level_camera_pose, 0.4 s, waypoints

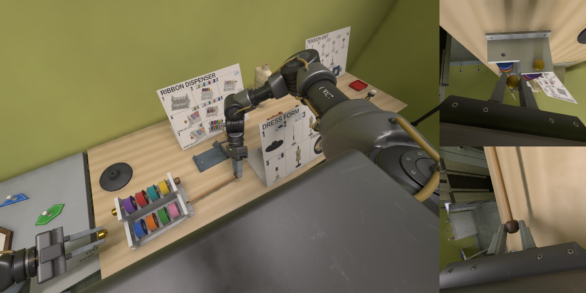R 76 611 278, 7 67 -74, -35 71 61, 26. L -364 538 42, 69 56 46, -38 -25 89, 25. Base. Camera 668, 0 83 56, 100 0 0
R519653319507567426465571561026 L409634260569556546462475589025 B500500500

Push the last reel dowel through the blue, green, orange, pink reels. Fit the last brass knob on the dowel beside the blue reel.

R519653319507567426465571561012 L406644253574551543450499587012
